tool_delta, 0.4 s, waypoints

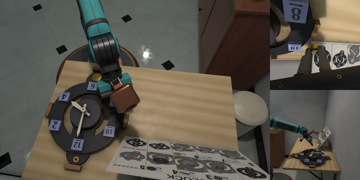R -66 649 275, 18 83 -53, 95 0 32, 15. Base. Camera 741, -2 88 47, 100 3 0

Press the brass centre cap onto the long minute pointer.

R517403459500500500486 B500500500
